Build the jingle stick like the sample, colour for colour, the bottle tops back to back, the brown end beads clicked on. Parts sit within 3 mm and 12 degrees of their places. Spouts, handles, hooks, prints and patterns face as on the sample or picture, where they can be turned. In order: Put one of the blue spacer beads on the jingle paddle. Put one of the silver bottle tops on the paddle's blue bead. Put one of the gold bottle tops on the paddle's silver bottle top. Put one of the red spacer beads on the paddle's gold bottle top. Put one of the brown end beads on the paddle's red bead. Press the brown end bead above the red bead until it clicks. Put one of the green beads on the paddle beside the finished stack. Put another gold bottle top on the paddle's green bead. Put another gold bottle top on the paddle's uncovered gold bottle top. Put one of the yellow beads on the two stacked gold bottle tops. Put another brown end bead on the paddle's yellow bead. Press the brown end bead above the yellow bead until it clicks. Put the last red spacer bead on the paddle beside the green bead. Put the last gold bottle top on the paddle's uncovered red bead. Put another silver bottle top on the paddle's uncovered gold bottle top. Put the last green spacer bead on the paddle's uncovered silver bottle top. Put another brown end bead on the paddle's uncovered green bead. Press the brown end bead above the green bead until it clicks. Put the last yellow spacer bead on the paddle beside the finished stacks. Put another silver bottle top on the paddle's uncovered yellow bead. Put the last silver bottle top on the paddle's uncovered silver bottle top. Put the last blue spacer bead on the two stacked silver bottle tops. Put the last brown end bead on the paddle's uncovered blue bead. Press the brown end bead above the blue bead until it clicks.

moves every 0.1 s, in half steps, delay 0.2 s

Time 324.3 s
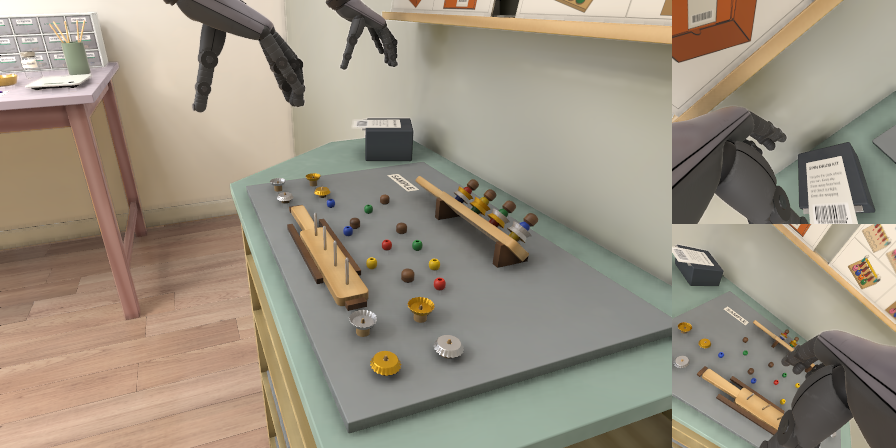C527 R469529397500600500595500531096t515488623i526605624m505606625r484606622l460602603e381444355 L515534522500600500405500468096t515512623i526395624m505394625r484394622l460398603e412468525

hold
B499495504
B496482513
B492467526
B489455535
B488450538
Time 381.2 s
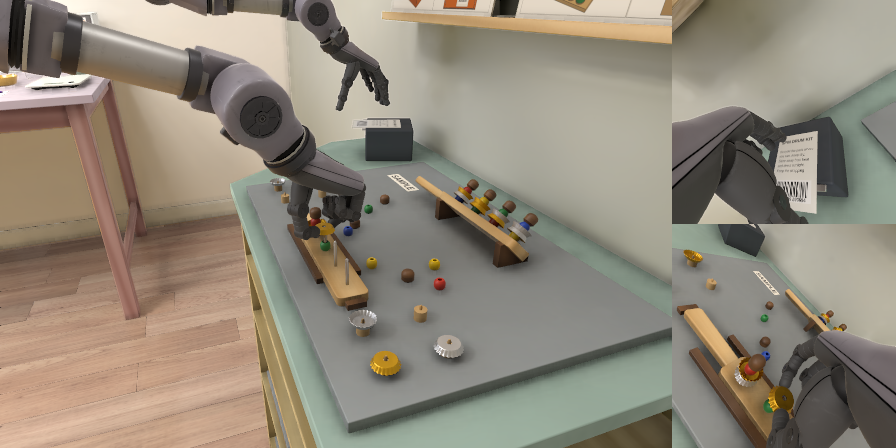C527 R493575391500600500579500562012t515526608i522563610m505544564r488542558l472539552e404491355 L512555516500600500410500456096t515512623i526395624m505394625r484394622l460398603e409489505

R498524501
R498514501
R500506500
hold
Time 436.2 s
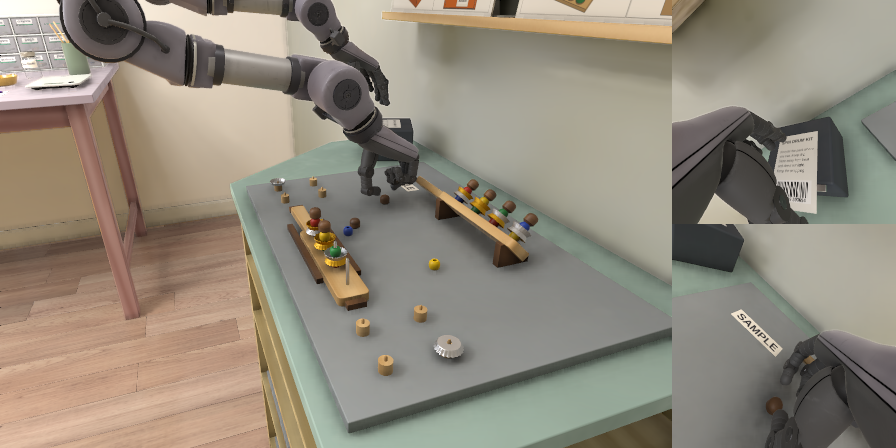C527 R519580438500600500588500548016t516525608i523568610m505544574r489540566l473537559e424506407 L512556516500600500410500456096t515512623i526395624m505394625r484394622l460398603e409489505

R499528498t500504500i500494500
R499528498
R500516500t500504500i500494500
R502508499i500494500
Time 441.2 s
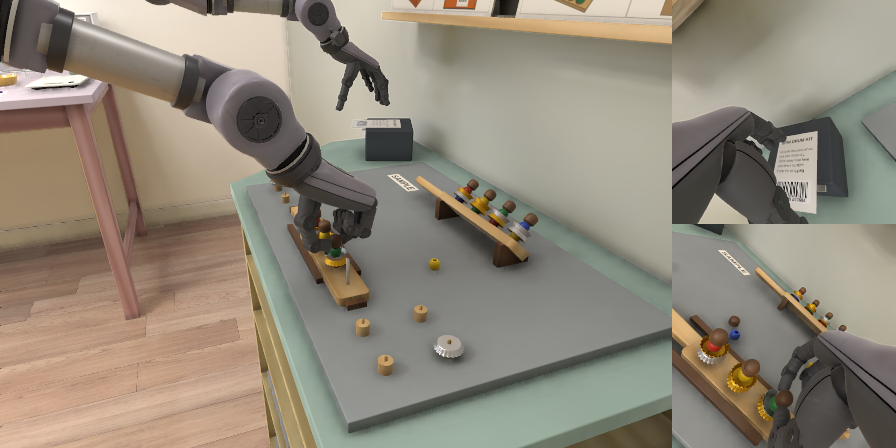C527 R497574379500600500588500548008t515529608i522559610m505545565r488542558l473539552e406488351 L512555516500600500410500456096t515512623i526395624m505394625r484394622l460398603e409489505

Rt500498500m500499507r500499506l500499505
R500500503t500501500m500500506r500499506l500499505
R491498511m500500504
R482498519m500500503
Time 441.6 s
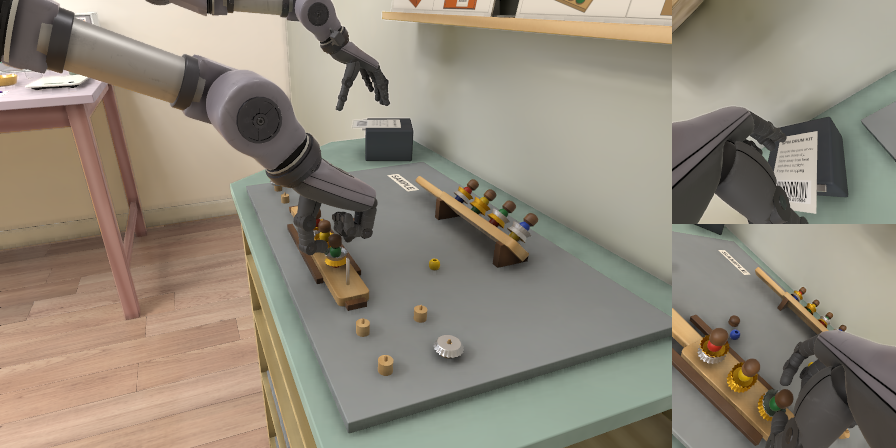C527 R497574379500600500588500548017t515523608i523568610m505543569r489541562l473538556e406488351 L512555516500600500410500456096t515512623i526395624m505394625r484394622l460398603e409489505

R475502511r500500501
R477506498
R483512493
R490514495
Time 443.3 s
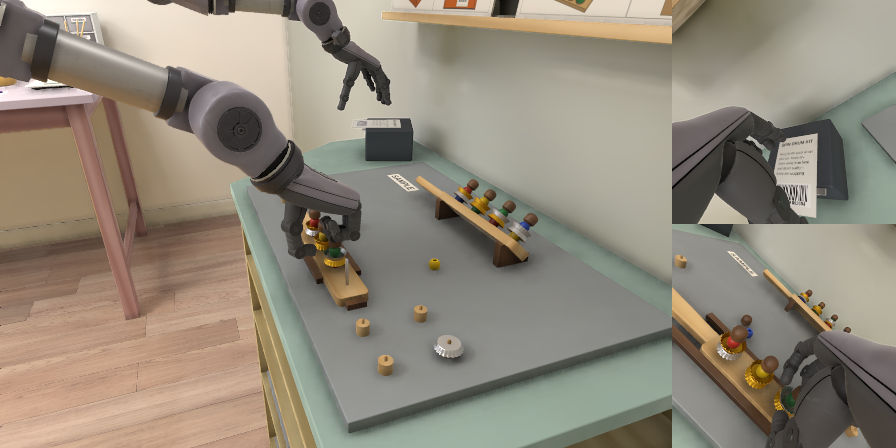C527 R493576381504600500587497549017t515525608i523568610m505545569r489540566l473537559e401489353 L513555516500600500410500456096t515512623i526395624m505394625r484394622l460398603e409489505

R506468500500500506500t500501500i500500499m500499503r500500501l500500501
R523452502501496502500i500501500r500500501l500500501
R554458501501490502500i500502501m500500502
R578480501501486502500i500501501
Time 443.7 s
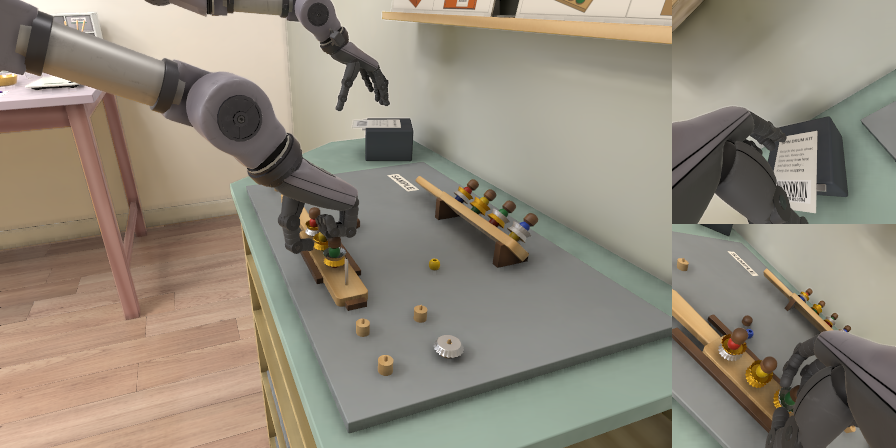C527 R492573381500600499588500548011t516528608i522564608m505544573r489540564l473537558e402487350 L511556516500600500410500456096t515512623i526395624m505394625r484394622l460398603e409489505

R593504504500482500500
R593522504500482500500
R590534503500482500500
R588536503500482500500
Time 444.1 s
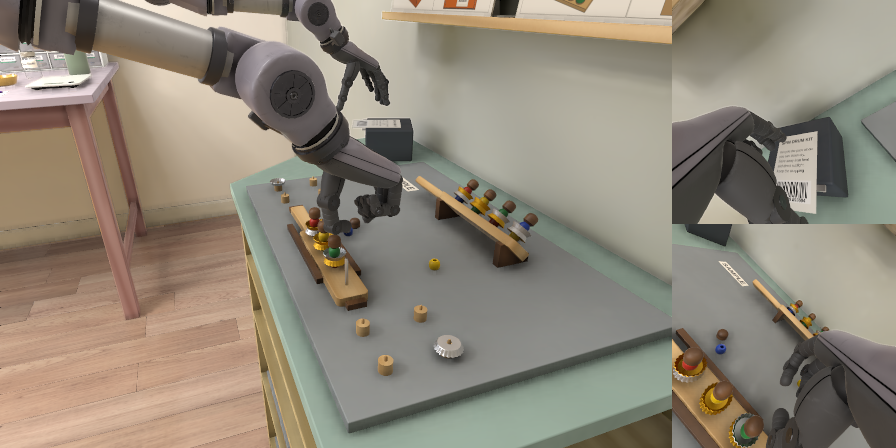C527 R506569381500600500583500556013t515527608i523566609m505543575r489540566l473537560e414487351 L512555516500600500410500456096t515512623i526395624m505394625r484394622l460398603e409489505

R579534503499484498500
R566532503499486498500
R543530500497490500500
R524524500
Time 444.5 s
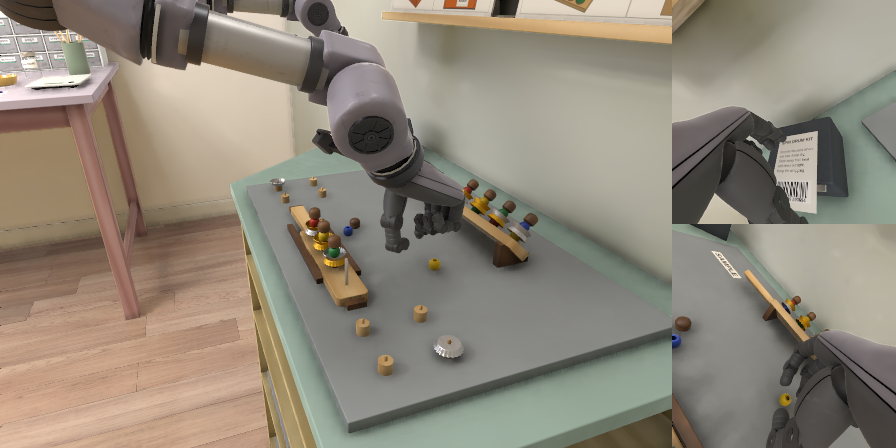C527 R524576382500600501575499566013t515527608i523566610m505543575r489540566l473537560e434491366 L512555516500600500410500456096t515512623i526395624m505394625r484394622l460398603e409489505

R510514499498498501500
hold
hold
hold
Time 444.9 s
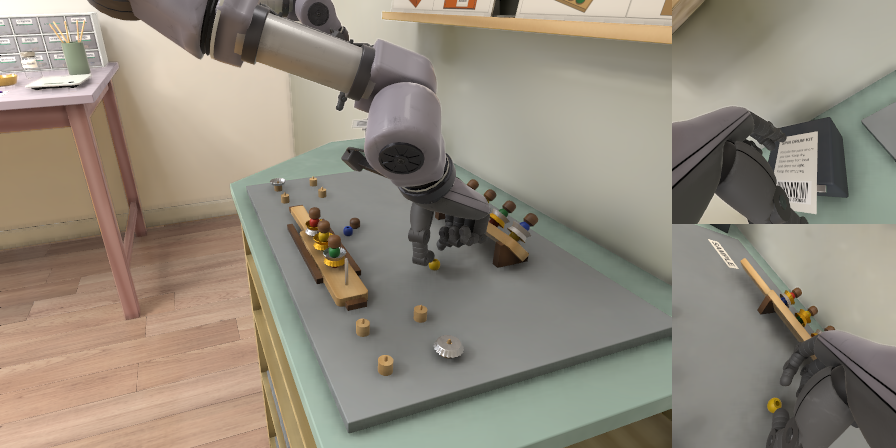C527 R530580382500600500572500569013t515527608i523566610m505543575r489540566l473537560e446490376 L512555516500600500410500456096t515512623i526395624m505394625r484394622l460398603e409489505

hold
hold
R499514498t500504500i500497500
R499526498t500505500i500495500
R500524500
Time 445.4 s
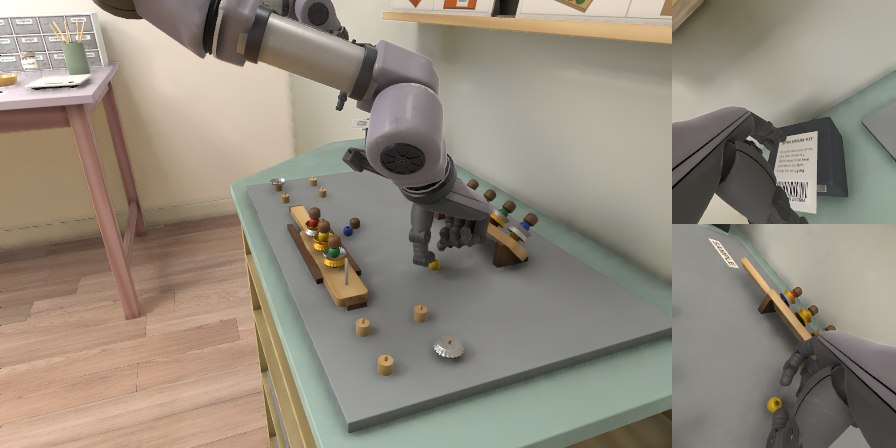C527 R530580382500600500572500569013t515527608i523566610m505543575r489540566l473537560e447490376 L512555516500600500410500456096t515512623i526395624m505394625r484394622l460398603e409489505

R501516502i500495500
Rt500501500i500495500
Rt500501500i500495500
Rt500502500i500495500
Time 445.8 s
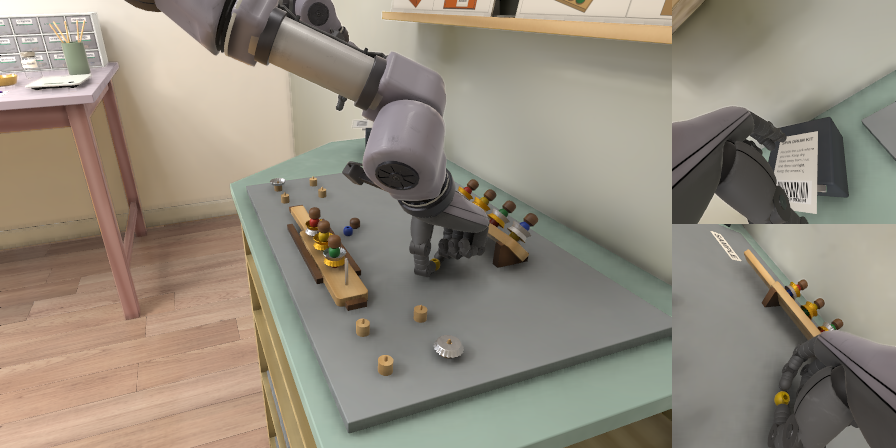C527 R530585382500600500572500569006t515531608i522561610m505543575r489540566l473537560e452488380 L512555516500600500410500456096t515512623i526395624m505394625r484394622l460398603e409489505

Rt500499500i500499500
Rt501502498i500498498m500500498r500500498l500500499
Rt501504498i500497497m500500497r500500497l500500497
R500498500t501506498i500496498m500500497
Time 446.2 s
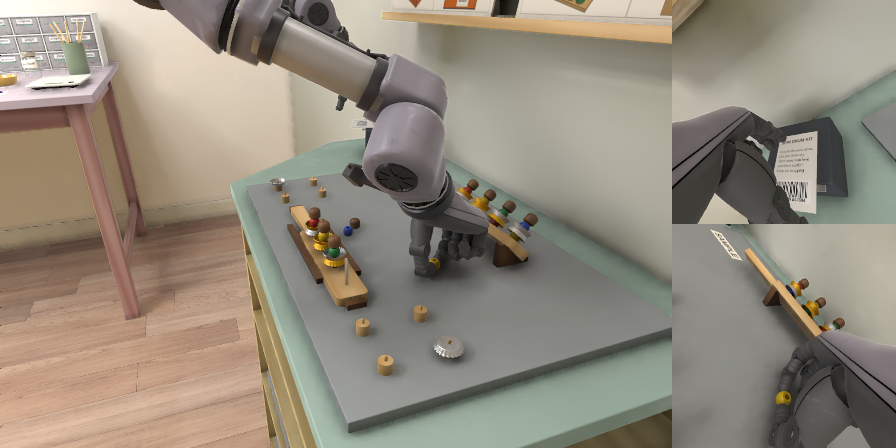C527 R530585382500600500572500569004t515531609i522557610m505543575r489540566l473537560e452488381 L512555516500600500410500456096t515512623i526395624m505394625r484394622l460398603e409489505

R500494500t500505499m500500497r500500497
R502486499t500504499m500500497r500500497l500500498
R497482497i500496498m500500497l500500498
R482478492m500500497r500500497l500500498
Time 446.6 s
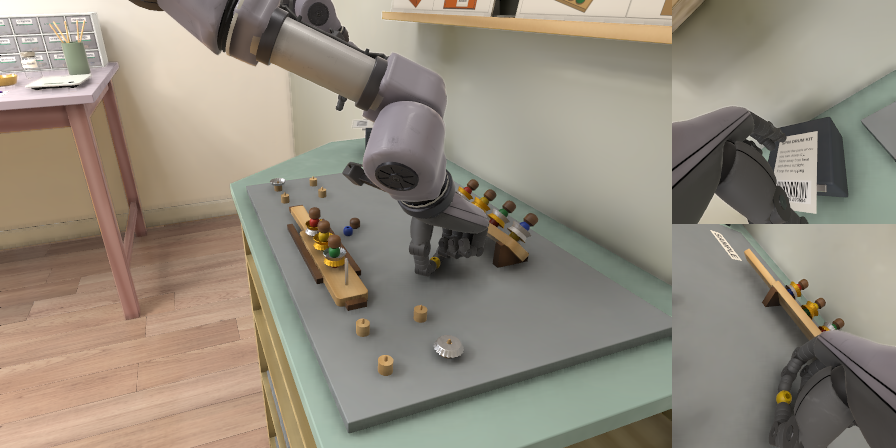C527 R530584382500600500572500569002t515533608i522557609m505544571r489540563l473537557e452488380 L512555516500600500410500456096t515512623i526395624m505394625r484394622l460398603e409489505

R461476483500498500500m500500497l500500498
R439472473500494500500
R426468467502494499500m500500497r500501498l500501498
R417466463502494499500
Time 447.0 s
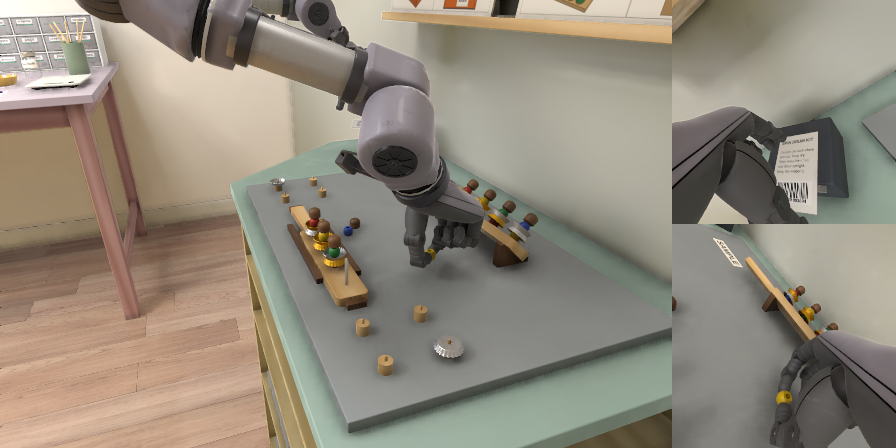C527 R527580381500600499572501570002t515533608i522557609m505544567r489540559l473537555e442491372 L512555516500600500410500456096t515512623i526395624m505394625r484394622l460398603e409489505

R419468465502492499500
R426474469
R437482473501494502500m500501500r500501500l500501499
R454492481
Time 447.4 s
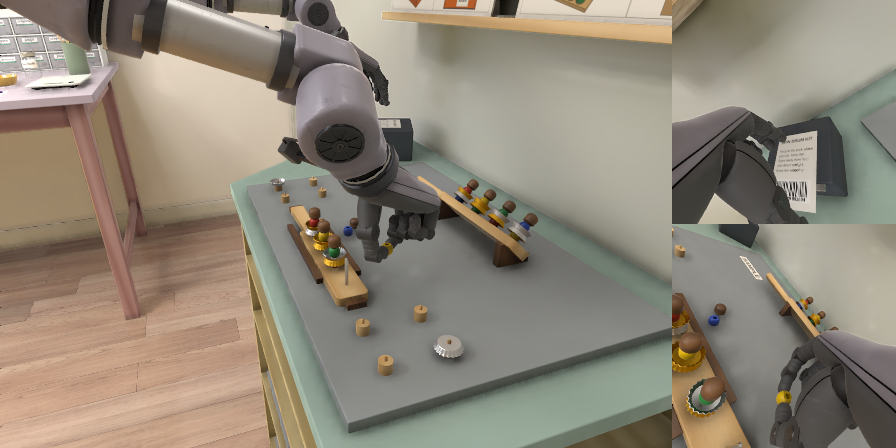C527 R511573373501600499568500573002t515533608i522557609m505544565r488541558l473538553e425485352 L512556516500600500410500456096t515512623i526395624m505394625r484394622l460398603e409489505

R473500487
R486504493
hold
R500500500500498500500
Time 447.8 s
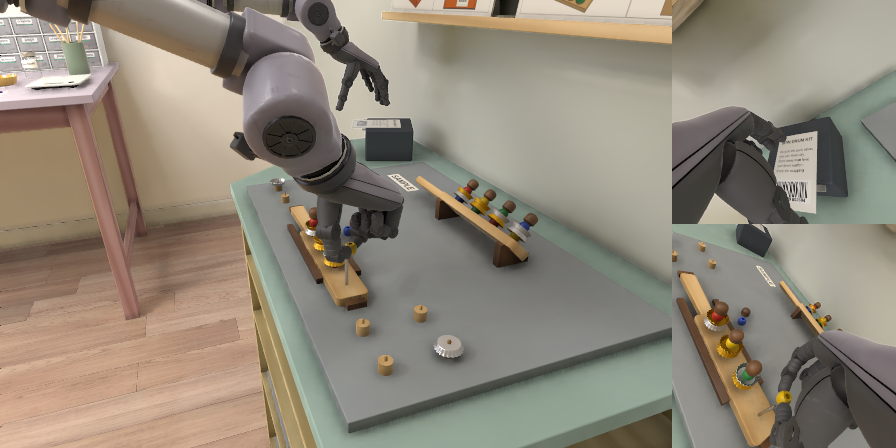C527 R501571369500600500566500575003t515533608i522557609m505545565r488542558l472539552e419477343 L512555516500600500410500456096t515512623i526395624m505394625r484394622l460398603e409489505

hold
hold
R497502497
R496502498
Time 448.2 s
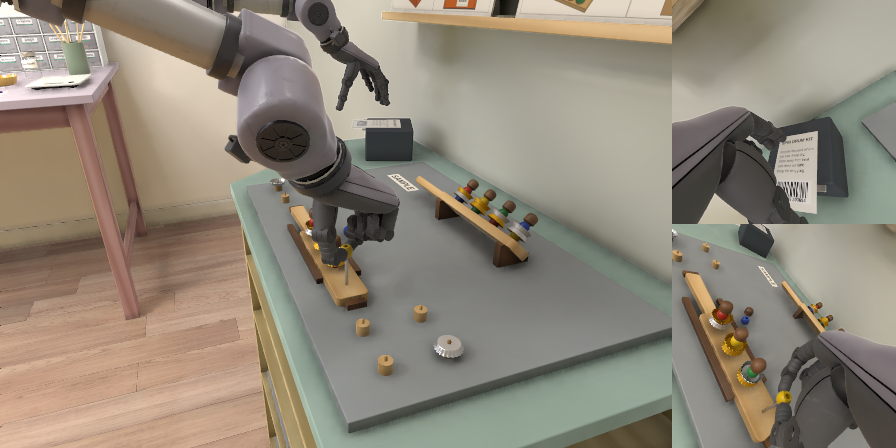C527 R500571369500600500566500576003t515533608i522557609m505545565r488542558l472539552e419477342 L512555516500600500410500456096t515512623i526395624m505394625r484394622l460398603e409489505

R497502497
R500502500
R504504502
R505508503
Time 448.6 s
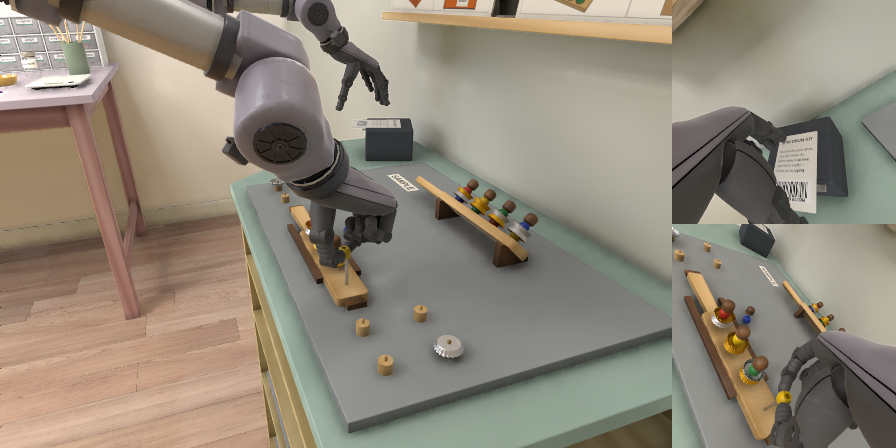C527 R499572368500600500566500576003t515533608i522557609m505545565r488542558l472539552e419477342 L512556516500600500410500456096t515512623i526395624m505394625r484394622l460398603e409489505

R503508500
R499510498
R497518500
R498528501
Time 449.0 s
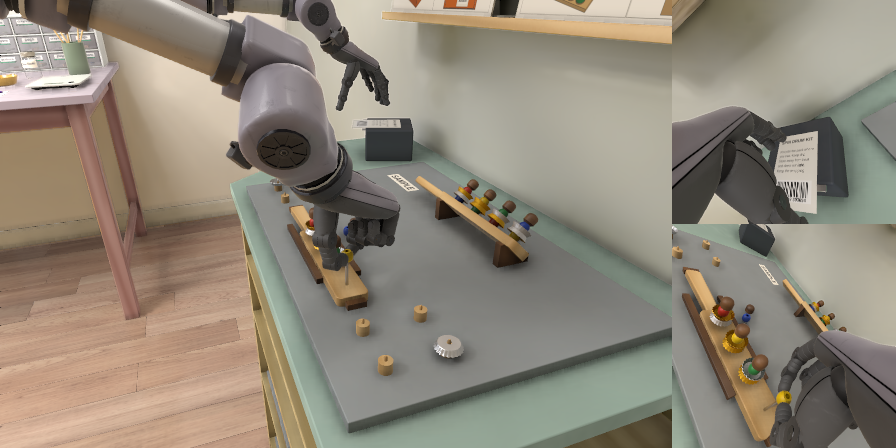C527 R500573369500600500566500576003t515533608i522557609m505545565r488542558l472539552e419478344 L512555516500600500410500456096t515512623i526395624m505394625r484394622l460398603e409489505

R500532500
R500530500
R500524500
R500514500
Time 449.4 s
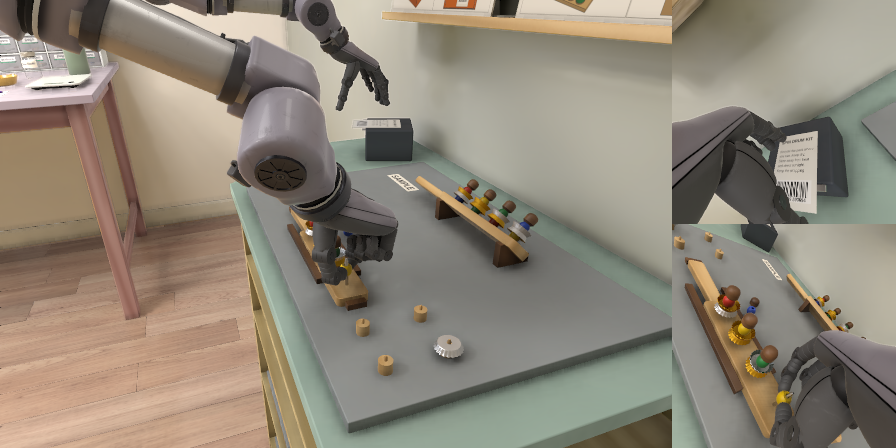C527 R500579369500600500566500576003t515533608i522557609m505545565r488542558l472539552e420482347 L512555516500600500410500456096t515512623i526395624m505394625r484394622l460398603e409489505

R500506500
hold
hold
hold
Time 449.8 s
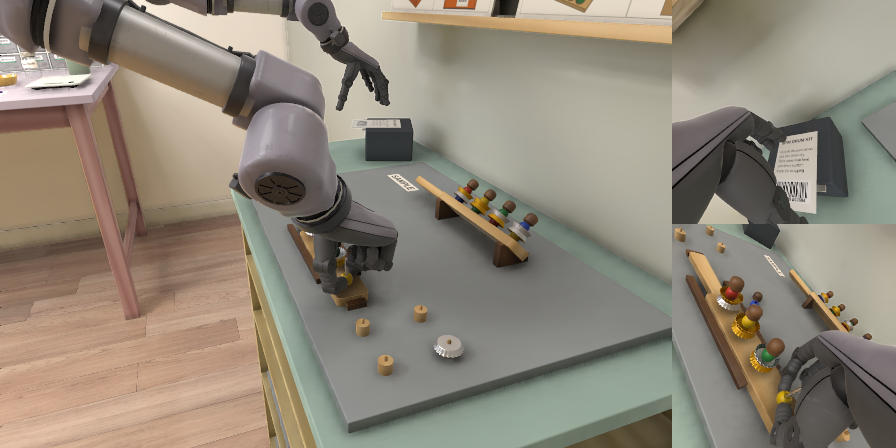C527 R500581369500600500566500576003t515533608i522557609m505545565r488542558l472539552e421485350 L512555516500600500410500456096t515512623i526395624m505394625r484394622l460398603e409489505

Rt501502499i500498499
R499502498t500499500i500499500
Ri500501500
R500502500t500499500
Rt500499500i500501500
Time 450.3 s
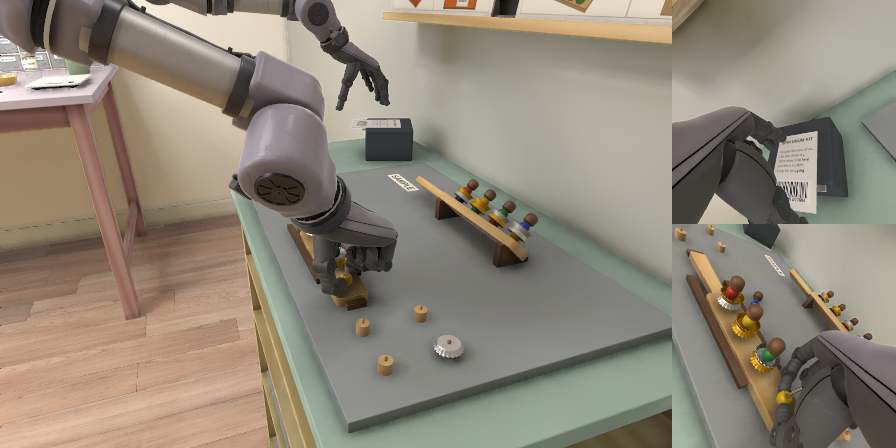C527 R500581369500600500566500576004t515532608i522557610m505545565r488542558l472539552e421485350 L512555516500600500410500456096t515512623i526395624m505394625r484394622l460398603e409489505

R500498500t500499500i500502500
R502490499t500495500i500506500
R503480497500502500500t500492500i501510500m500499505r500499504l500499504
R514474483500512500500t500489501i501511500m500500506r500499505
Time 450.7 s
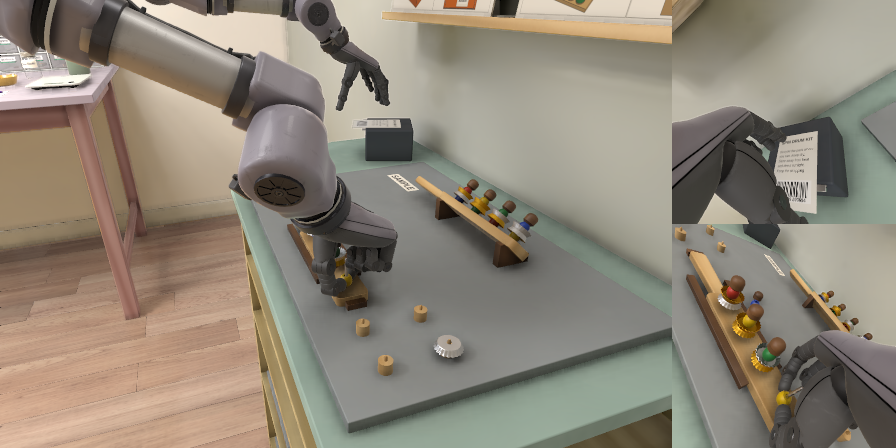C527 R500581369500600500566500576006t515531608i522559610m505545565r488542558l472539552e421485350 L512555516500600500410500456096t515512623i526395624m505394625r484394622l460398603e409489505

R528474468500522500500t501490501i501511500m500500506r500498506l500498505
R540484455500532500500m500500505r500499505l500499504
R546496449500536500500t500498500
R549504447500538500500l500500502
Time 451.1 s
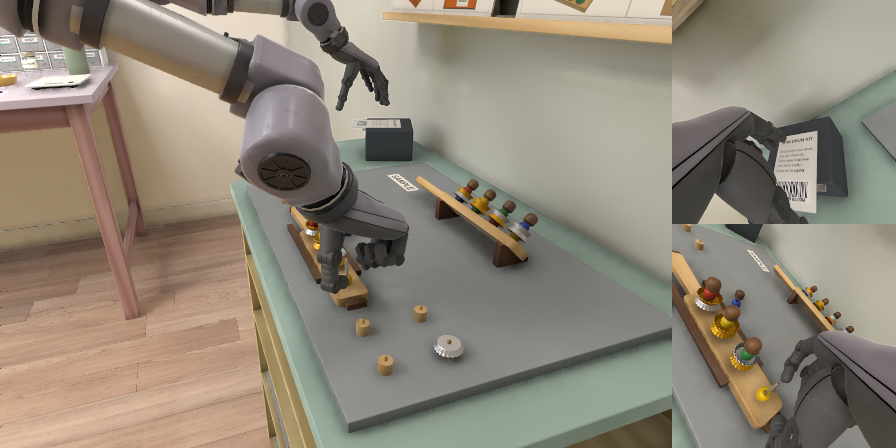C527 R503576364500600500573500568024t515519609i523572610m505544571r489540563l473538556e421482347 L512556516500600500410500456096t515512623i526395624m505394625r484394622l460398603e409489505

R547506448500538500500m500500501
R549508447500538500500
R549510447499538498500
R551512445499538498500
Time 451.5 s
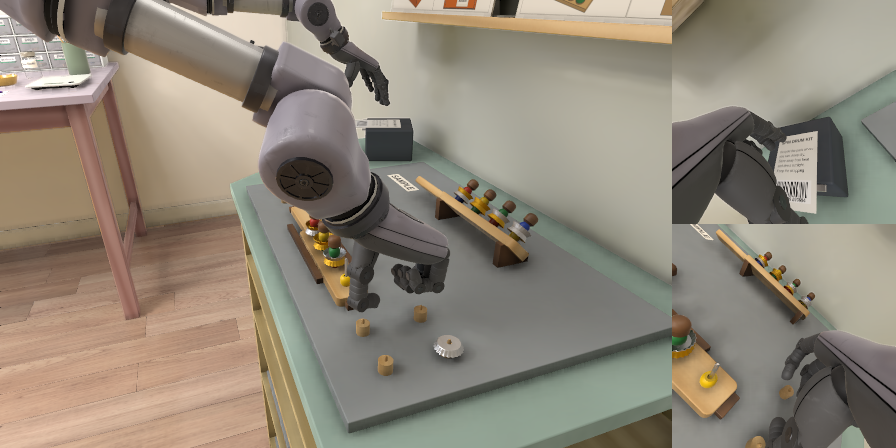C527 R513577353499600501589500546026t515518609i523575610m505544574r489540566l473537559e426483350 L512555516500600500410500456096t515512623i526395624m505394625r484394622l460398603e409489505

R547514448499536498500
R537514457497530500500
R526514469497522500500
R514510485
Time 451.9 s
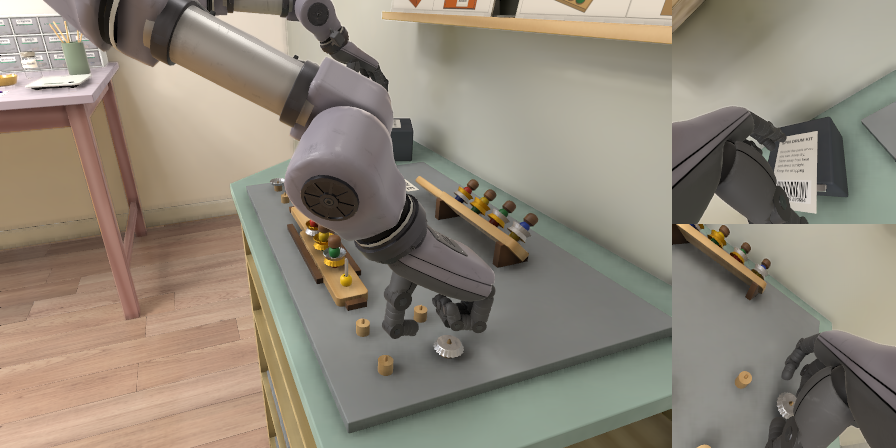C527 R523579343500600501598500522026t515518609i523575610m505544574r489540566l473537559e436485358 L512555516500600500410500456096t515512623i526395624m505394625r484394622l460398603e409489505

hold
R500500497500500500500
R499502498
R500500500
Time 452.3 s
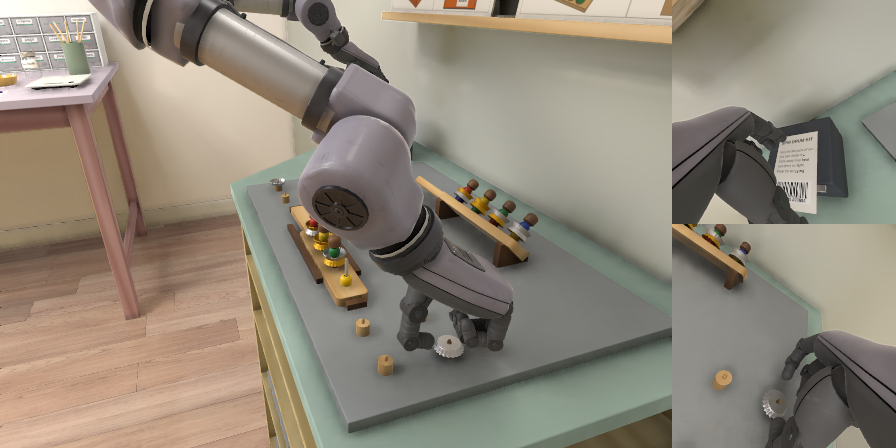C527 R526581340500600500599500515026t515518609i523575610m505544574r489540566l473537559e443485363 L512555516500600500410500456096t515512623i526395624m505394625r484394622l460398603e409489505

hold
hold
R500512497t501503500i500498500
R500522500t501506500i500495500
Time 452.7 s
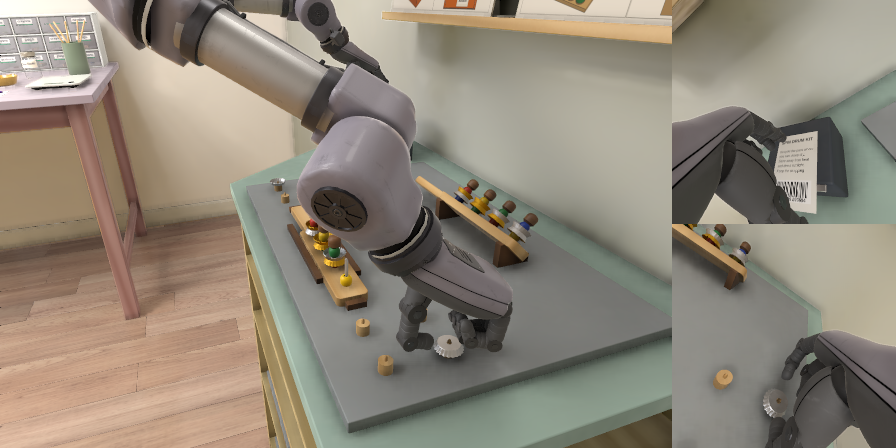C527 R526581340500600500599500515026t515518609i523575610m505544574r489540566l473537559e443485363 L512555516500600500410500456096t515512623i526395624m505394625r484394622l460398603e409489505

R502516506
R501506504498500501500i500495500
Ri500495500
Ri499495500
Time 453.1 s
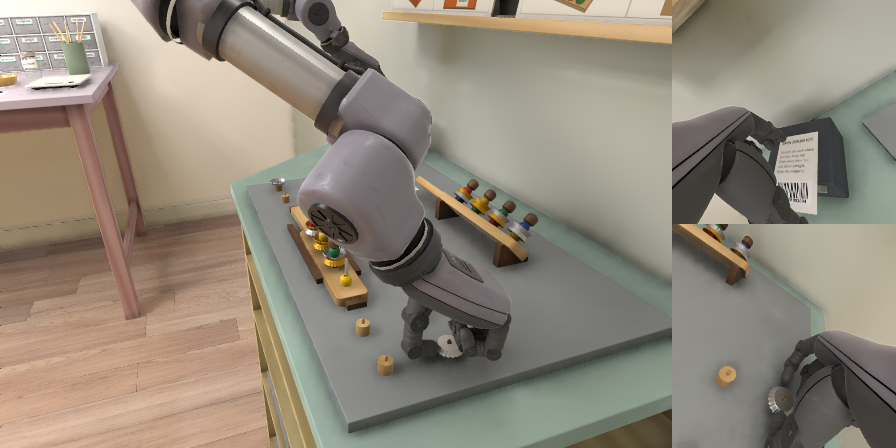C527 R526584340500600500599500515019t516523609i523570610m505544574r489540566l473537559e450483367 L512555516500600500410500456096t515512623i526395624m505394625r484394622l460398603e409489505

R501500502t499501500i499495500
Rt499502500i499495500
Ri500497500
Rt501501499i500498499
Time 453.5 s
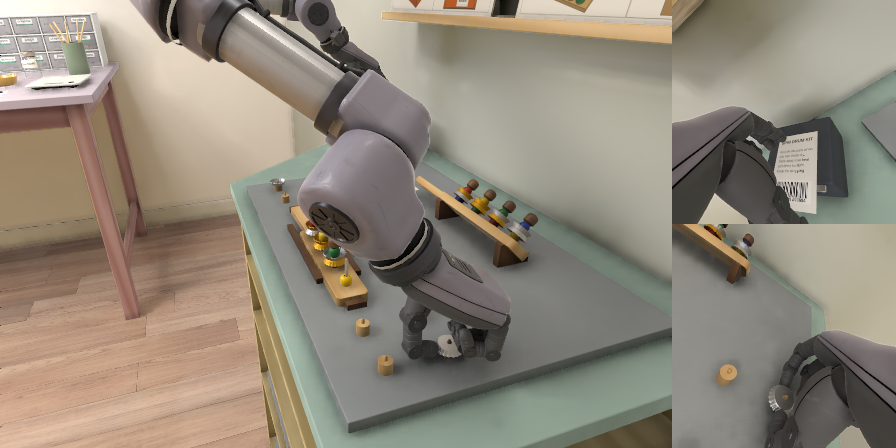C527 R526584340500600500599500515015t516525609i522565610m505544574r489540566l473537559e450483368 L512555516500600500410500456096t515512623i526395624m505394625r484394622l460398603e409489505

Rt501503498i500497498m500500497r500500497l500500498
hold
R500498500t501505498i500495498m500500497r500500497l500500497
R500494500t500504499m500500497r500500497
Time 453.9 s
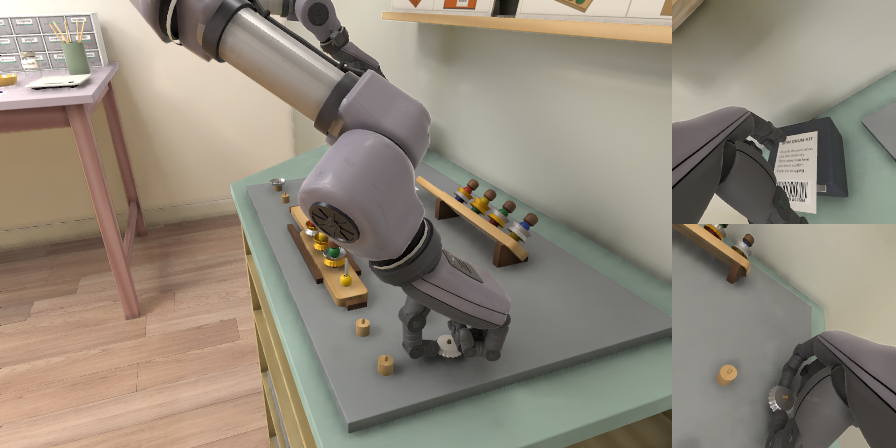C527 R526584340500600500599500515013t516525608i522563609m505544572r489540564l473537558e450483368 L512556516500600500410500456096t515512623i526395624m505394625r484394622l460398603e409489505

R499488498m500500497l500500498
R497484500500498500500m500500497r500500497l500500498
R486480515500488500500
R471478533502478499500t501504499m500500497r500501498l500501498
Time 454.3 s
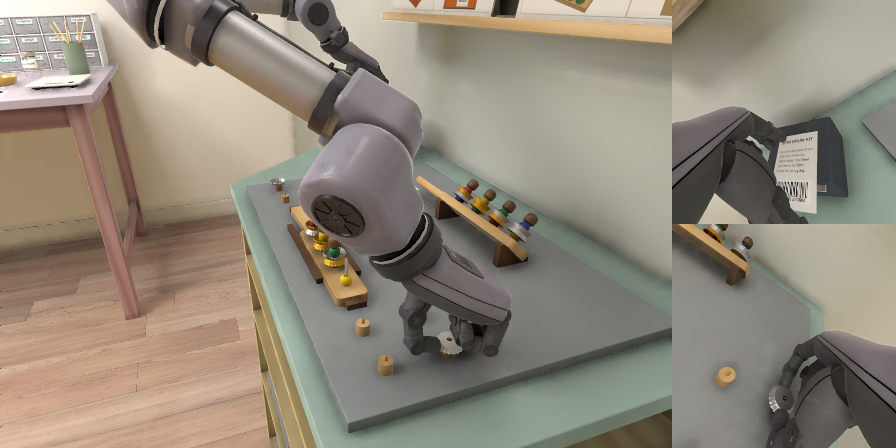C527 R526582340500600500599500515012t515526608i522563609m505544569r489540561l473537555e446484365 L512555516500600500410500456096t515512623i526395624m505394625r484394622l460398603e409489505

R456476547502470499500
R450474552500464500500
R449474555500462500500m500501499r500501499l500501499
R451476556503460500500
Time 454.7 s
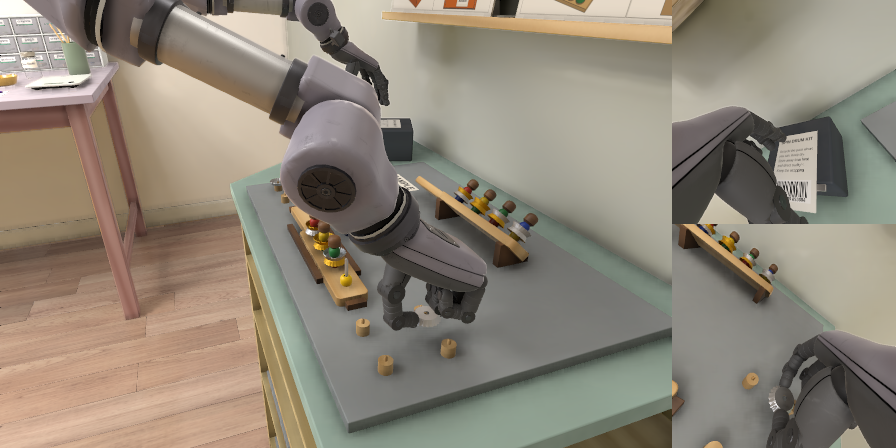C527 R519577347500600499595500531012t515526609i522563609m505544565r488541559l473538553e433485356 L512556516500600500410500456096t515512623i526395624m505394625r484394622l460398603e409489505

R449478555503462500500
R452478555501462502500
R451482553500462500500
R453488552502462499500
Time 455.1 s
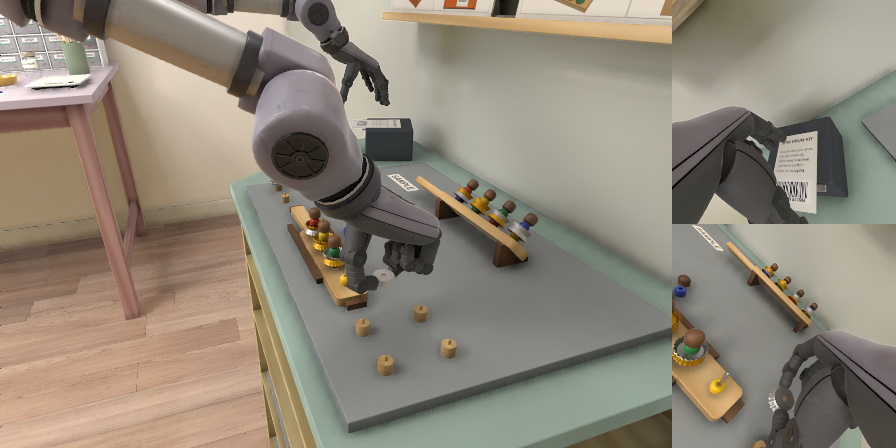C527 R509573358500600499583500555013t515526609i522563609m505545565r488542558l473539552e423480346 L512555516500600500410500456096t515512623i526395624m505394625r484394622l460398603e409489505

R463500540503470500500
R477510525501480502500
R489510515
R497506505
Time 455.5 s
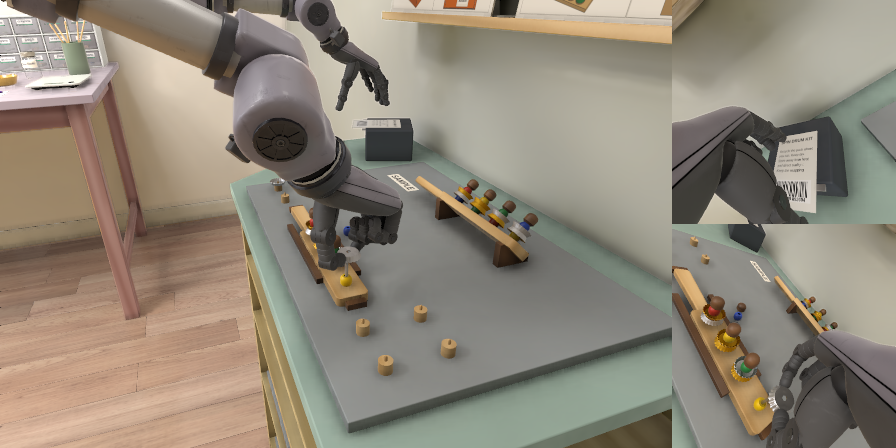C527 R500571367500600500568500573013t515526609i522563609m505545565r488542558l473539552e419476342 L512556516500600500410500456096t515512623i526395624m505394625r484394622l460398603e409489505

hold
R502500499
hold
R502506499
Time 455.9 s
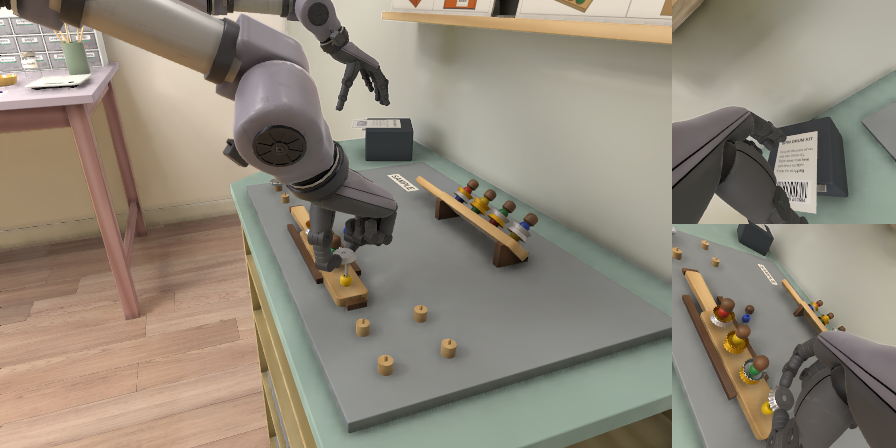C527 R499572369500600500567500575013t515526609i522563609m505545565r488542558l473539552e419478343 L512555516500600500410500456096t515512623i526395624m505394625r484394622l460398603e409489505

R503514500
R504516502
R503514500
R502520499
R498528501
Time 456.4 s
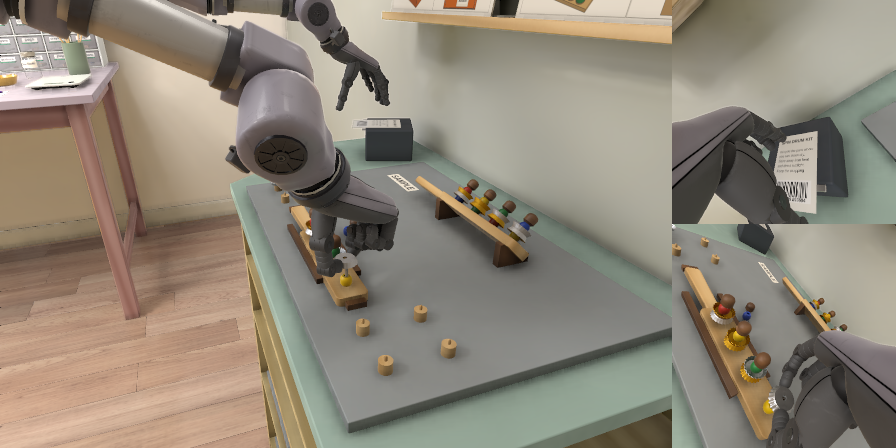C527 R500574369500600500567500575013t515526609i522563609m505545565r488542558l473539552e419480345 L512555516500600500410500456096t515512623i526395624m505394625r484394622l460398603e409489505

R498524501
R500514500
hold
hold
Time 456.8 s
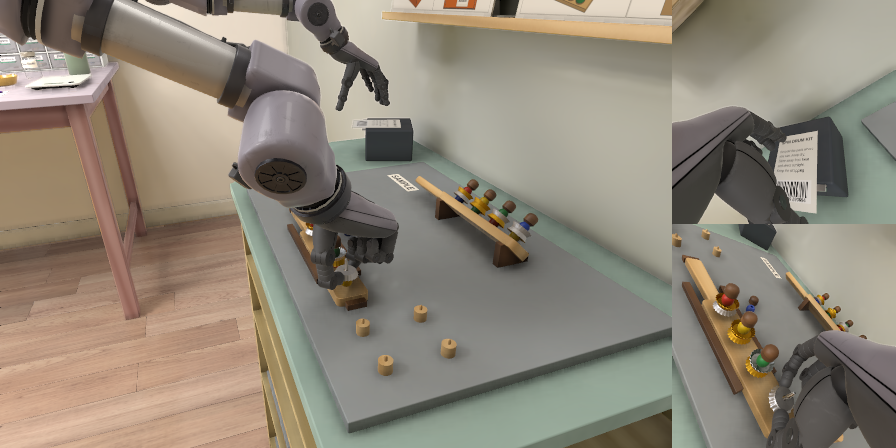C527 R500579369500600500567500575013t515526609i522563609m505545565r488542558l473539552e420483348 L512556516500600500410500456096t515512623i526395624m505394625r484394622l460398603e409489505

hold
R499502498t501503499i499497499
Rt501501500i500499500
R500502500t500499500i500501500
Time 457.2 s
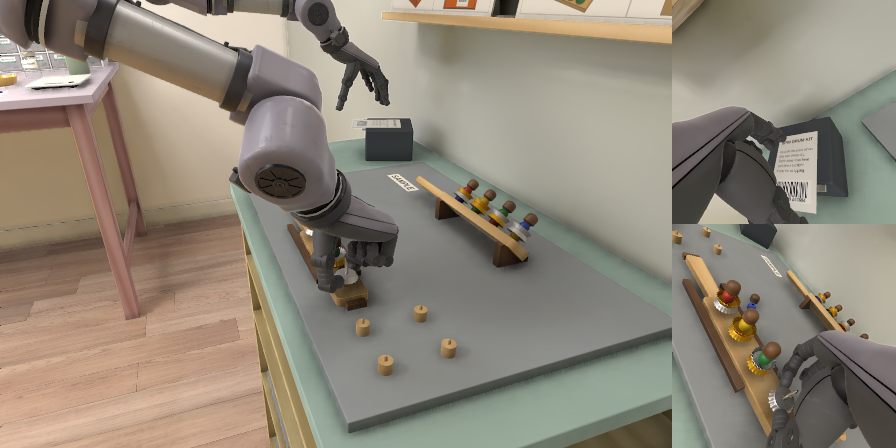C527 R500580369500600500567500575013t515526609i522563609m505545565r488542558l473539552e420484349 L512555516500600500410500456096t515512623i526395624m505394625r484394622l460398603e409489505

hold
Rt500499500
Rt500499500i500501500
Rt500496500i500503500
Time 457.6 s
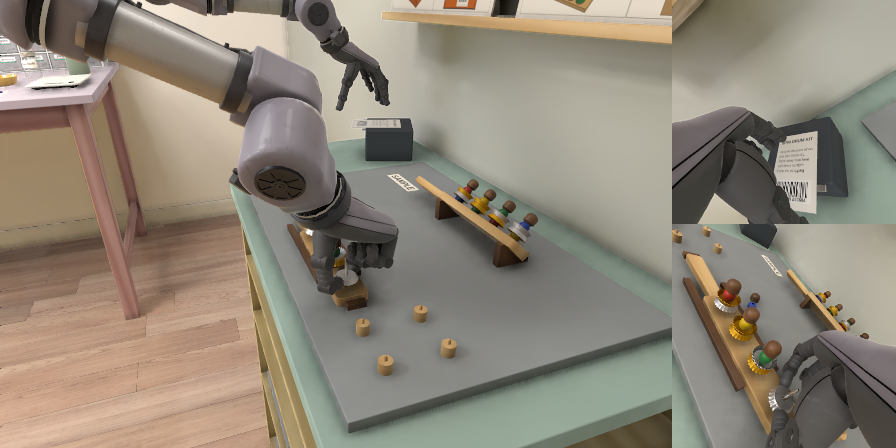C527 R500580369500600500567500575014t515525609i522564610m505545565r488542558l473539552e420484349 L512555516500600500410500456096t515512623i526395624m505394625r484394622l460398603e409489505

R500498500t500493500i501509499m500499503r500499502l500499502
R500490500t500493500i501510500m500499505r500499505l500499504
R500478500t500496500i501507500m500499507r500499506l500499505
R497458508500498500500m500500506r500499505l500499504
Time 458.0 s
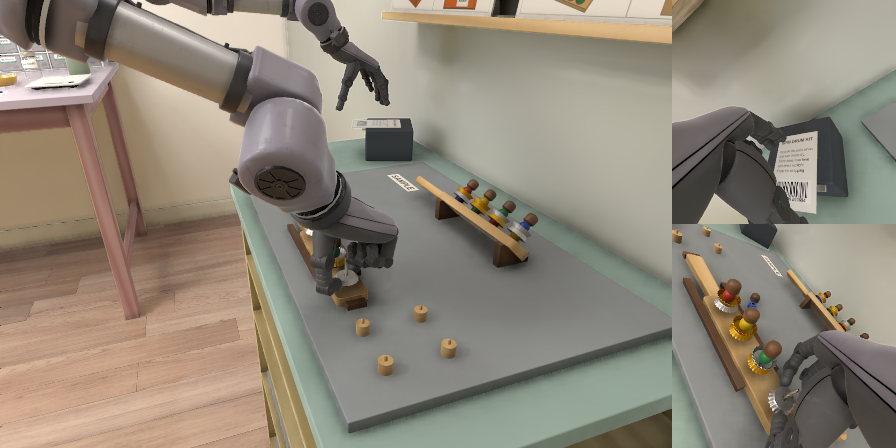C527 R500580369500600500567500575020t515521609i523568610m505545565r488542558l473539553e420484349 L512555516500600500410500456096t515512623i526395624m505394625r484394622l460398603e409489505

R491444524500496500500t500501500m500500504r500499504l500500503
R481448554500492500500l500500502
R472464583501488502500m500500501
R463486604501486502500m500500501
